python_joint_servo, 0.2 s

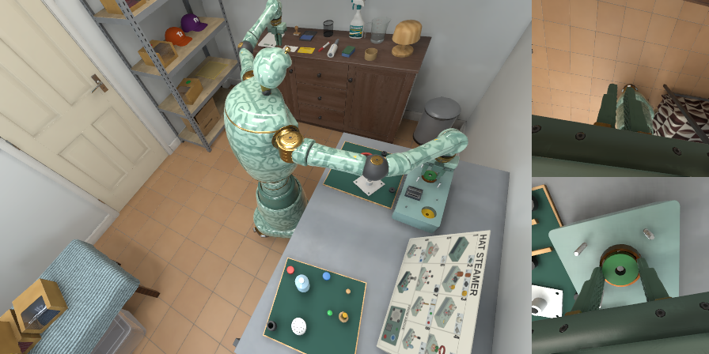R joints 95 51 -88 53 -126 108 -73, 576 -485 96, 0 0 -100, 64 -77 0, 45. L joints 89 85 -55 70 144 -154 -95, 364 659 233, -1 0 -100, 62 -78 -1, 11. Torso joints 319. Base. Camera -110 -863 1072, 4 58 -81, 92 -34 -19
right.servo_j([1.666, 0.889, -1.540, 0.920, -2.195, 1.891, -1.269])
right.gripper.move(0.045)
left.servo_j([1.558, 1.479, -0.958, 1.214, 2.510, -2.683, -1.651])
left.gripper.move(0.011)
torso.move(0.319)
base.move(0.000, 0.000, 0.000)

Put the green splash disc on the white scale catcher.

right.servo_j([1.666, 0.887, -1.540, 0.917, -2.195, 1.892, -1.270])
right.gripper.move(0.038)
